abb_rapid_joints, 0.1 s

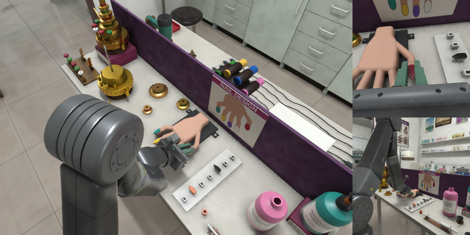R joints -8 38 121 -149 36 -13, 563 56 54, 79 -20 -58, -25 -97 -1, 12. Torso joints 336. Base. Camera 217 -162 792, 47 37 -80, 59 -81 -3
MoveAbsJ [-7.7,38.3,121.0,-148.7,36.1,-12.6], vmax, fine, tool0;
g_MoveTo 12.5;
Set_torso [335.9];
Set_base [0.0,0.0,0.0];

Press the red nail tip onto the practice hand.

MoveAbsJ [-7.3,39.6,120.2,-149.1,35.2,-12.5], vmax, fine, tool0;
g_MoveTo 0.5;
Set_torso [334.9];
Set_base [0.2,0.0,0.0];
